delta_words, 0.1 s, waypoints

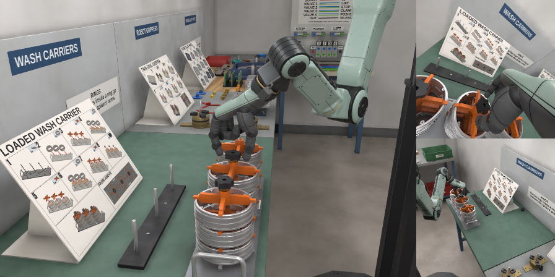R 53 350 851, 0 100 0, -86 0 51, 32, tips 18 21 148, 20 92 150, 8 52 85, -13 48 75. Base. Camera 543, -1 35 94, 100 2 0

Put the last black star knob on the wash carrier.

R up 10 tipaway 0 open 2t501498500i499501500m500501504r500500503 B500500500
